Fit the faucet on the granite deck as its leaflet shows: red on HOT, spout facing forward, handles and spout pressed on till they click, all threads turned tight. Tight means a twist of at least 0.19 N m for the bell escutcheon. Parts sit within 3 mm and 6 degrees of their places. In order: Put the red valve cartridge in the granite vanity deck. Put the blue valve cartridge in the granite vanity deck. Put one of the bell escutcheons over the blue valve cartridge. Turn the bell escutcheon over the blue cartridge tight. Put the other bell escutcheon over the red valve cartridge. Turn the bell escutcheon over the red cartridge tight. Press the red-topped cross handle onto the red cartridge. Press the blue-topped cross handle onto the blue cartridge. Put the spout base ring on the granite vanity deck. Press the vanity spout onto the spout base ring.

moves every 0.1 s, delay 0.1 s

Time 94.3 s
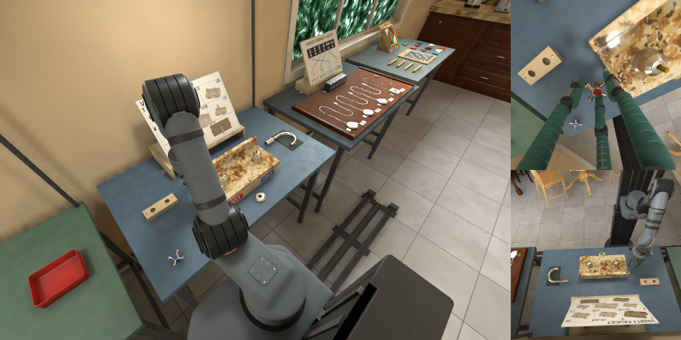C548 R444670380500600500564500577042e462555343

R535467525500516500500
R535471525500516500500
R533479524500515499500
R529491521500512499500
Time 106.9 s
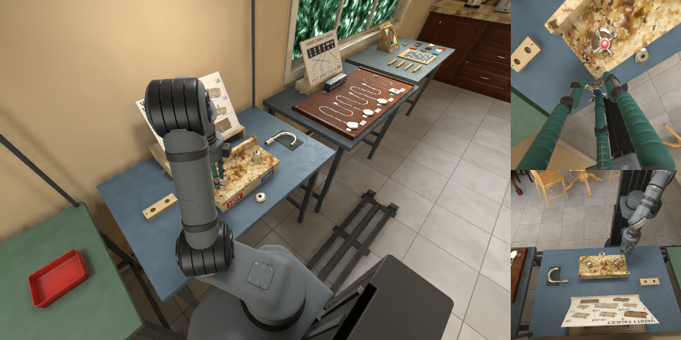C548 R467654377500600499566500575042e473549328

R530493544501508500500
R529493544501508500500
R529493544501508500500
R531494545501508500500
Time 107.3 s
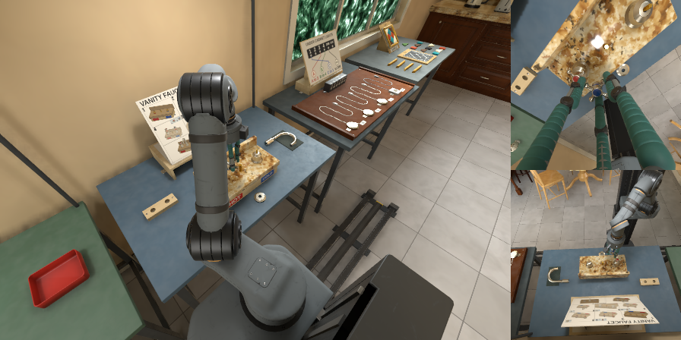C548 R480651397500600499575500567042e481553344

R530495545501508500500
R530498545501508500500
R530503544501507500500
R526509540501507501500
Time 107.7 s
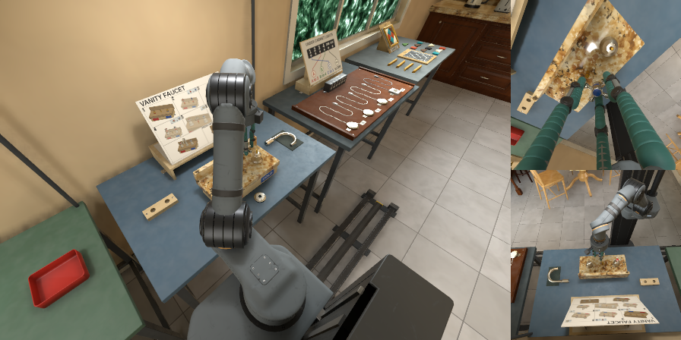C548 R493649417501600499582500557042e490562361

R521515532502506501500
R514517521502504500500
R506516511
R501511504501501500500
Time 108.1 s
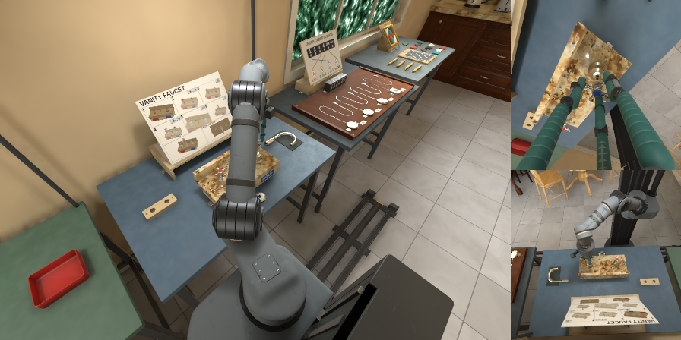C548 R503655431500600499587501549042e498572374

hold
R500501500
hold
hold
